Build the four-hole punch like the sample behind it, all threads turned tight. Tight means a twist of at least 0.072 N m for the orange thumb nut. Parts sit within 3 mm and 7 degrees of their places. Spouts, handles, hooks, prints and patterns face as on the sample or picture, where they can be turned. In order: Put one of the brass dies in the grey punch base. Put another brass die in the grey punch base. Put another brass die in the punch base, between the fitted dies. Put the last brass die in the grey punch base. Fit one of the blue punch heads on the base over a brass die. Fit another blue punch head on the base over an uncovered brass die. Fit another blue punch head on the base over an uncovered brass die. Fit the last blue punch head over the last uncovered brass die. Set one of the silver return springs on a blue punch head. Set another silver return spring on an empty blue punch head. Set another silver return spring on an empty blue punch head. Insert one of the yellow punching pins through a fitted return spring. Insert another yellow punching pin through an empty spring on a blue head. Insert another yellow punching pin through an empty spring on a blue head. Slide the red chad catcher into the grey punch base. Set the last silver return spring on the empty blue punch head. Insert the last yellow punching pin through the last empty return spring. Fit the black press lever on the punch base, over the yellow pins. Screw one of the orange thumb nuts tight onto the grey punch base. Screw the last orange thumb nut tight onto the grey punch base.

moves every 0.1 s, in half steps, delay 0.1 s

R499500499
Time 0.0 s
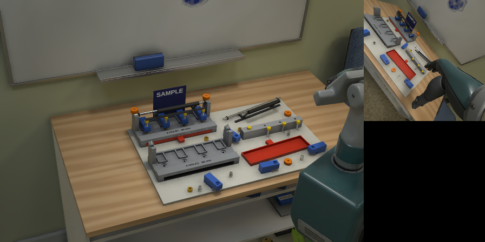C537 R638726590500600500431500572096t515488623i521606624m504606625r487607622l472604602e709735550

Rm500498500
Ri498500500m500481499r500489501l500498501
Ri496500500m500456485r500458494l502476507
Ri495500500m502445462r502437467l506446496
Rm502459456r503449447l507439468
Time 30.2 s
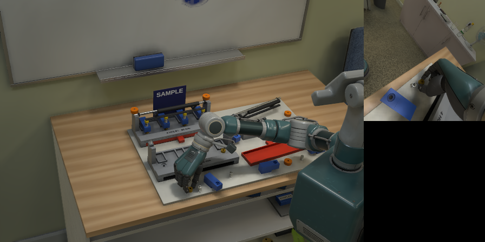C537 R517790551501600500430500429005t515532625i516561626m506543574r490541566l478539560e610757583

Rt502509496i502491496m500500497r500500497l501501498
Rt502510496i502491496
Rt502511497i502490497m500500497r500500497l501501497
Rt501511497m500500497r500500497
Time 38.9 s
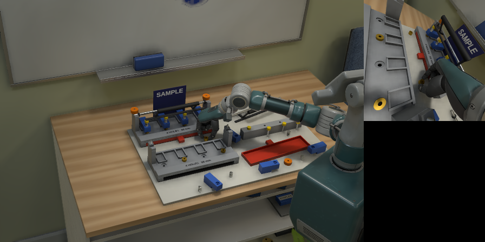C537 R533789618500600500405500531006t515532624i515562625m507544574r490541566l478539559e636749591

Rt500501500i500499500
Rt500504498i500495498m500500499r500500499l501500499
Rt501508497i501492497m500500497r500500497l501500497
hold
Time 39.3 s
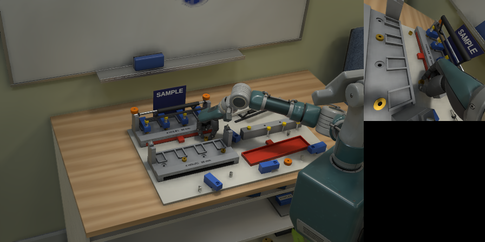C537 R533789618500600500405500531004t515533624i516561625m507544573r490541566l479539559e636749591

Rt500509498m500500497r500500497
Rm500500497r500500497l500500498
Rm500500497l501500498
Rt501508498m500500497r500500497l501501498
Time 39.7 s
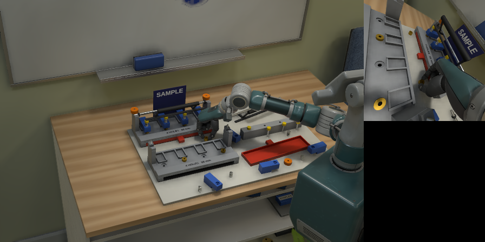C537 R533789618500600500405500531003t515534624i516560625m507544569r490540562l479539556e636749591

R500492497m500500497r500500497l500501498
R500476497
R498452485503492500500i501493498m500500497r499501497l500500498
R494430465507480498500t500503499l500501498
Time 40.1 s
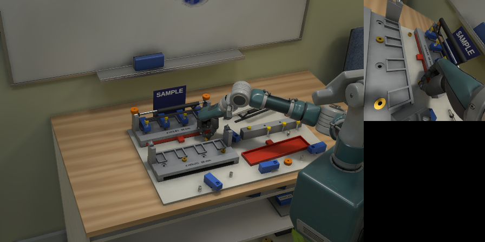C537 R533786618500600500405500531000t516540623i517555623m507544566r491540559l479540553e636748591

R494426442513464498500t500502499i500498499m500501498
R491444424515452498500t499499502i499502502m499500510r500499509l500498508
R491468413517446499500
R490484411517444499500t499500502
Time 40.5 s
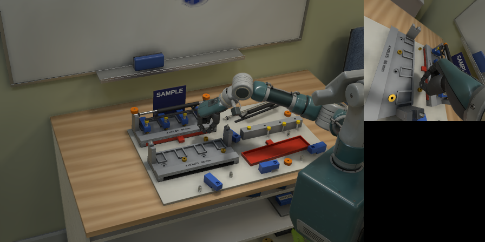C537 R532773605500600510400499503000t516540624i516555624m506543569r490540562l479539556e635744593

R493504420516446501500t499504500i500497500e500500500
R495522432514456502500t500504500i501496500
R497520462507476501500i500496500
R499508486t500502499i500498499
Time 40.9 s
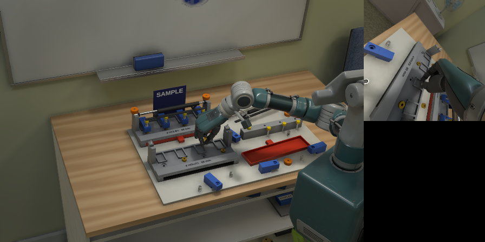C537 R530775590494598520405500468000t515542625i516554626m506544574r490540566l478539560e635744592

R500500497499500501500t501506498i501495498m500500498r500500498l501501498
Rm500500497r500500497l501500497
Rm500500497r500500497l501500497
R500494497t500504499i500496499
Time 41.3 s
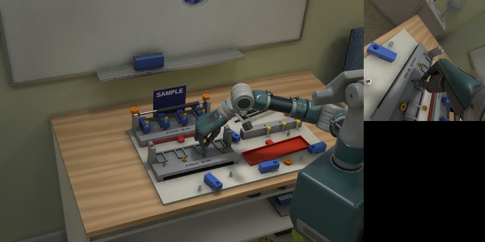C537 R530775590493598520405500467000t515543624i517554625m506544572r490540564l479539558e635745592

R500484497t500498500i499501500m500499500r500500501l500500501
R501474501t500490500i499508500m500500502r500500502
R502474513503506500500t500486500i499511500l500500502
R503482532504514501500i499510500m500500502r500500502
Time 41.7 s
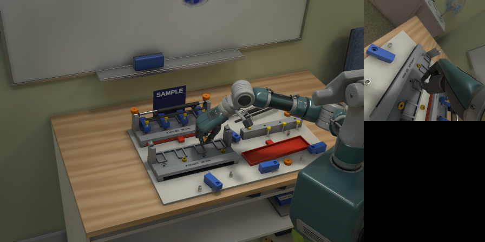C537 R531772591493598520405500468000t515537624i516557625m506544573r490540565l479539558e635744593

R505496556507524501500l500500501
R507510578510532501500
R509520585513534501500
R509534579513532501500
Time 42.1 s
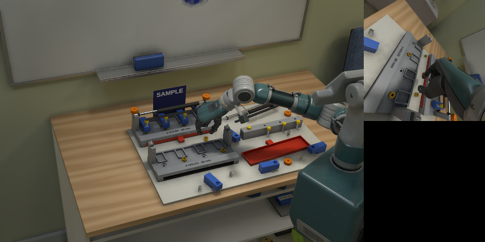C537 R532772604496596526401500486011t515528625i515565625m506544574r490540566l479539559e636743593

R507548563510528501500
R503554544507520501500
R502542521
R500526506503502500500
